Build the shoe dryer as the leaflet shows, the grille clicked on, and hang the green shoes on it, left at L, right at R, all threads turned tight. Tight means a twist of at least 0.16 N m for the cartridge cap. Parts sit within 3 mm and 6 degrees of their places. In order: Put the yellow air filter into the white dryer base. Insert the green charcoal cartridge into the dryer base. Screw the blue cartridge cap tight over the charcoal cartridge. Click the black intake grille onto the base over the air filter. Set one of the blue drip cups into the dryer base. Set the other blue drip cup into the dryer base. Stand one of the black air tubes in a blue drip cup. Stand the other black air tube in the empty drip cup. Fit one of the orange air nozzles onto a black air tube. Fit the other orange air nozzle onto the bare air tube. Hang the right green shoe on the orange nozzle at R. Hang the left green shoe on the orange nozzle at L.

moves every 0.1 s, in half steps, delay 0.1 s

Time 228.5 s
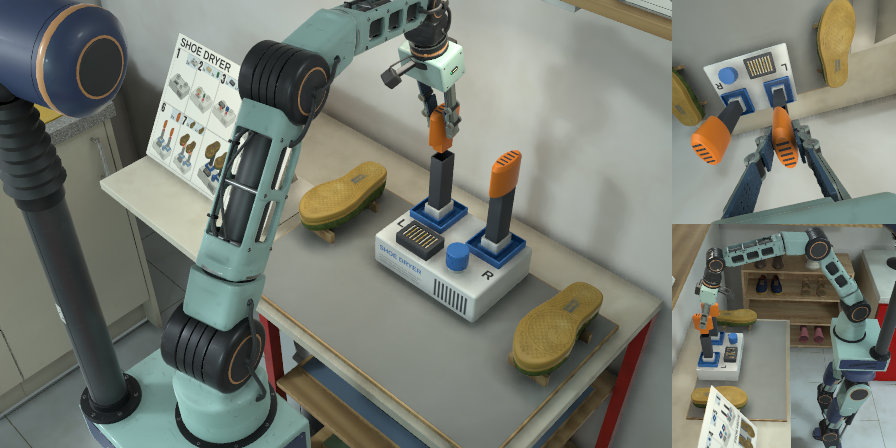C543 R543719554519596519429501570030e481642468

R498504501500502500500
hold
R498502501500500500500
hold
hold
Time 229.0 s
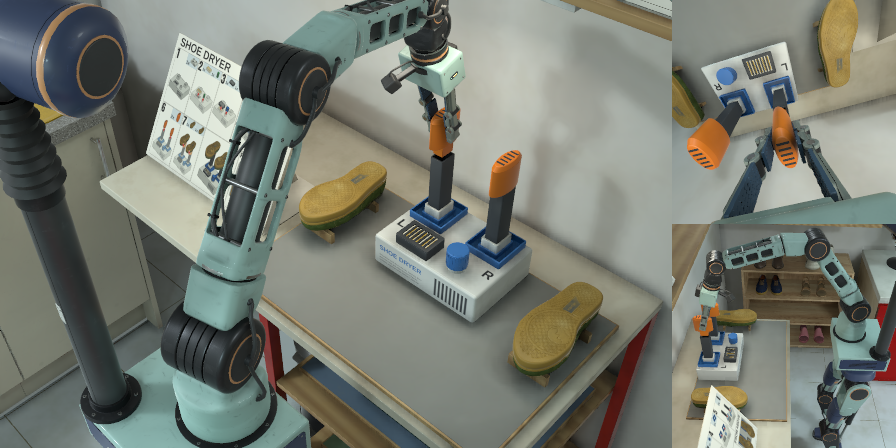C543 R543722554520596519430501571030e481642469

hold
hold
R500504500499500498500
R502508499
R500512500
R500512500
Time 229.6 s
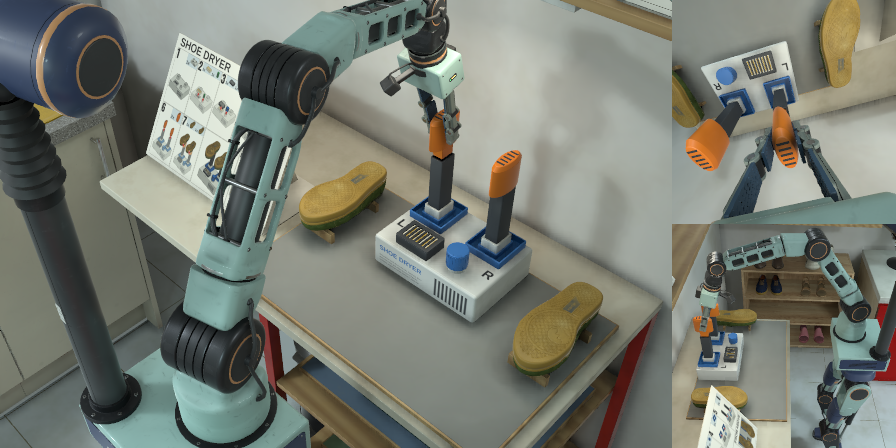C543 R543723554521596518429502571030e480642469

R500510500
R500510500
R499512498
R499514498
R500512500
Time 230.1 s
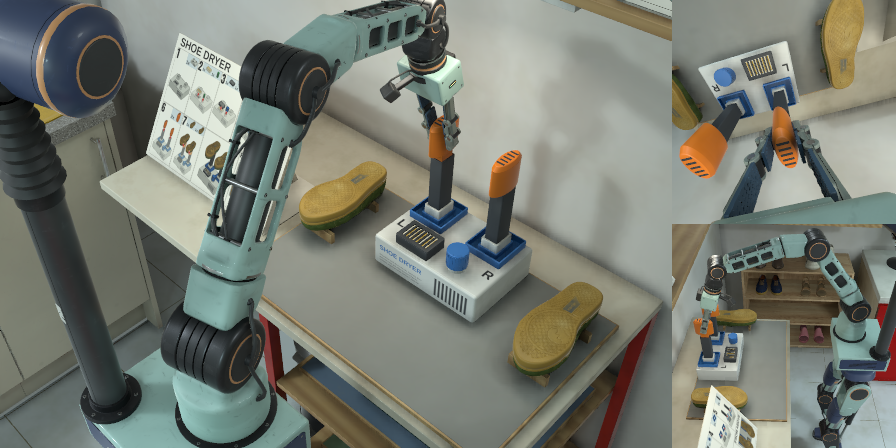C543 R543726554521596518429502571030e481643469

R500510500
R500510500
R500512500
R500512500
R500508500
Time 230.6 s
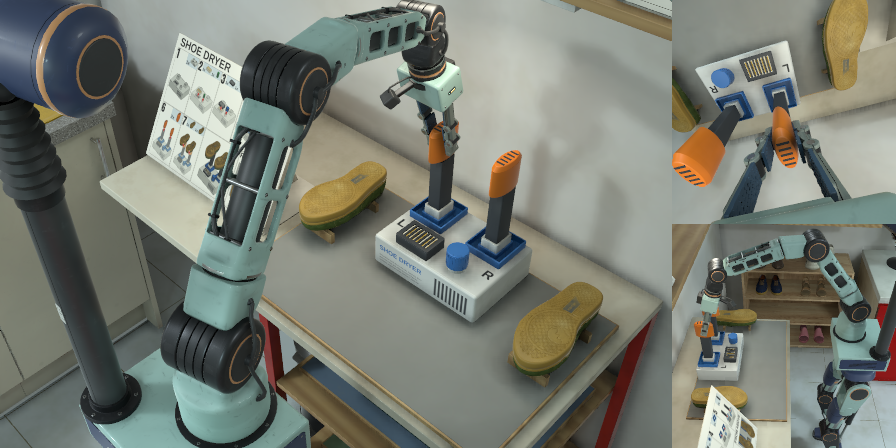C543 R543729554521596518429502571030e481643470

hold
R500504500
hold
hold
R500500500500500500500
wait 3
R500500500500500500517
hold
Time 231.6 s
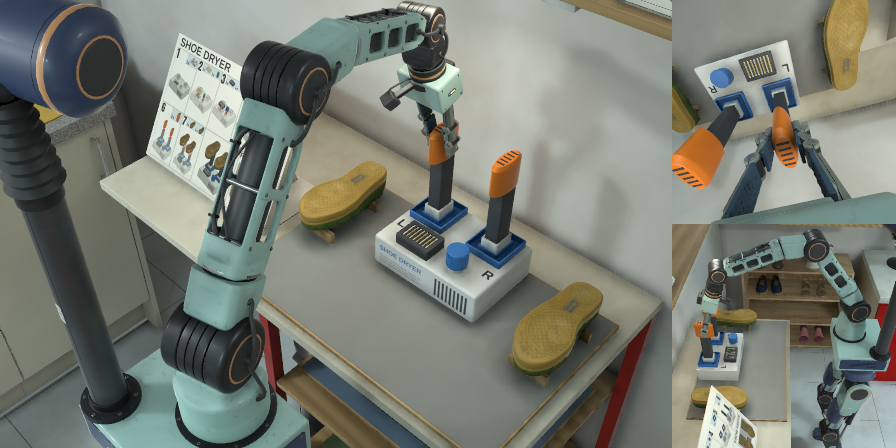C543 R543730554521596519429501571030e481643470

hold
hold
R497496497
R489482489
R482468481
